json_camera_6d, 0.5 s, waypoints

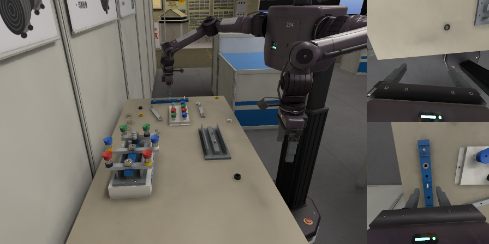R -92 -195 1649, 3 90 43, 12 43 -90, 43. L 318 80 783, 2 90 43, 13 -43 89, 110. Base. Camera 609, -2 -90 -44
{"right": {"position": [-0.092, -0.195, 1.649], "rotation": [0.992, -0.077, 0.101, 0.124, 0.426, -0.896], "gripper": 0.043}, "left": {"position": [0.318, 0.080, 0.783], "rotation": [-0.991, -0.038, 0.125, 0.129, -0.433, 0.892], "gripper": 0.110}, "base": [0.000, 0.000, 0.000]}

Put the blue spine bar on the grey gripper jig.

{"right": {"position": [-0.093, -0.191, 1.653], "rotation": [0.992, -0.074, 0.102, 0.124, 0.428, -0.895], "gripper": 0.043}, "left": {"position": [0.318, 0.080, 0.783], "rotation": [-0.992, -0.037, 0.119, 0.123, -0.437, 0.891], "gripper": 0.110}, "base": [0.000, 0.000, 0.000]}
